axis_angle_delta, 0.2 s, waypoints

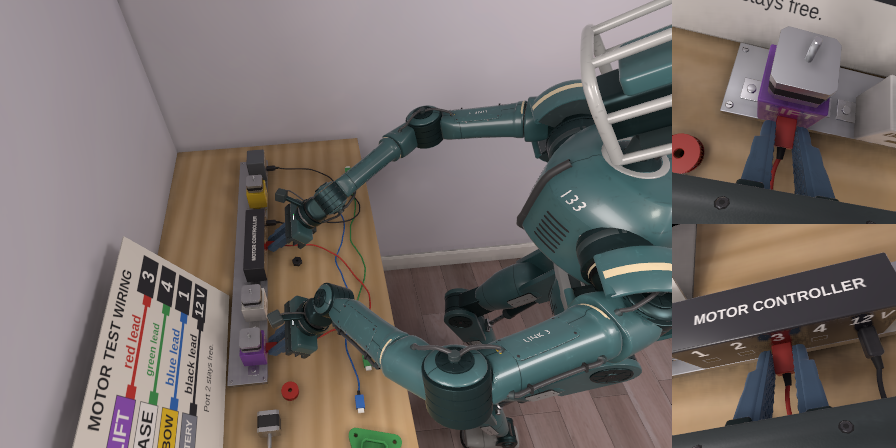R 697 -56 45, 70 15 -70, 21 -98 0, 18. L 639 214 45, 61 12 -78, 21 -98 1, 17. Base. Camera 446 596 936, 9 -63 -77, -99 -11 -2

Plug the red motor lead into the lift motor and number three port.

right position: 0.0 0.0 -0.1; rotation: -0.63 0.71 -0.32 0.1; gripper: 2.3
left position: -0.1 0.0 0.0; rotation: 0.42 0.44 0.79 0.2; gripper: 2.3
base: 0.0 0.0 0.0
